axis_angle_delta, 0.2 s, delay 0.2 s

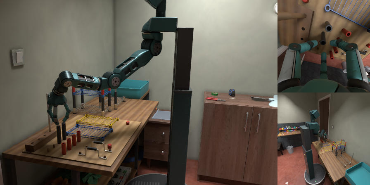R 547 361 140, 0 0 -100, -95 33 0, 41, tips 0 -29 152, 25 15 152, -25 14 152. Base. Camera 17 1510 603, 9 -97 -24, -100 -9 2

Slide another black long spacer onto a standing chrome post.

position: 0.2 0.0 -2.7; gripper: 3.2; thumb: 0.0 0.5 0.0; index: -0.4 -0.2 0.0; middle: 0.4 -0.2 0.0
